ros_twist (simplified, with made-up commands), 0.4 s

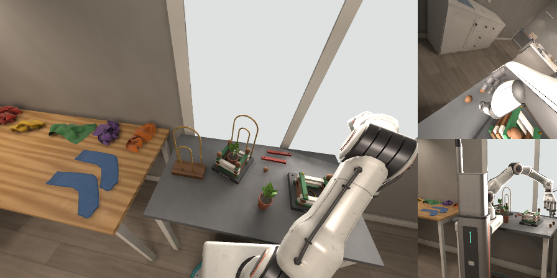R 438 -493 109, -1 2 -100, -96 -27 1, 32, tips 21 40 177, 34 93 178, 9 93 178, -14 57 94, -30 55 85. Base. Camera 23 158 792, 71 3 -70, 4 -100 0

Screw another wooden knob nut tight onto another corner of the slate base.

twist: {linear: {x: 0.008, y: -0.055, z: -0.106}, angular: {x: 0.01, y: -0.01, z: 0.55}}
gripper: {position: 0.032}
thumb: {thumb_x: 0.000, thumb_y: 0.000, thumb_z: 0.000}
index: {index_x: 0.000, index_y: 0.000, index_z: 0.000}
middle: {middle_x: 0.000, middle_y: 0.000, middle_z: 0.000}
ring: {ring_x: 0.000, ring_y: 0.000, ring_z: 0.000}
little: {little_x: 0.000, little_y: 0.000, little_z: 0.000}
cmd_vel: {linear: {x: 0.000, y: 0.000}, angular: {z: 0.000}}
